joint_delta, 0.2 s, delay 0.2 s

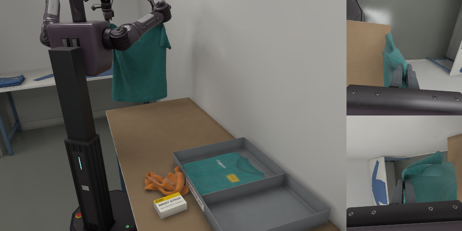R joints 115 34 -92 66 -66 0 4, 737 -188 1440, 68 19 -71, -59 -44 -68, 3. L joints 153 8 -130 87 -77 45 98, 526 112 1444, 26 19 -95, 76 56 32, 8. Torso joints 936. Base. Camera -1268 -967 1645, 86 30 -40, 31 -95 -5

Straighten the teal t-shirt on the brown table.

R458497482498506492488499 L443528519554543446567501 B500500500
